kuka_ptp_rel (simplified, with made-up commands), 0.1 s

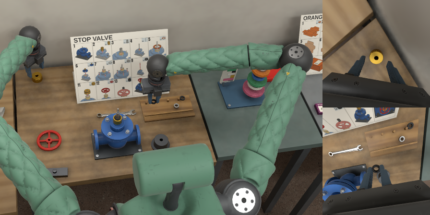R joints 119 43 -120 120 -76 72 74, 658 -152 931, 0 0 -100, -7 -100 0, 21. L joints 99 31 -113 63 -75 77 -114, 1005 290 841, 1 0 -100, 59 -80 0, 62. Torso joints 551. Base. Camera -459 309 2437, 56 -25 -79, -29 -95 10

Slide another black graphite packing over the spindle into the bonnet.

R: PTP_REL {A1 0.97, A2 -1.42, A3 1.68, A4 0.25, A5 1.85, A6 0.90, A7 1.59}
R: GRIP(13.2)
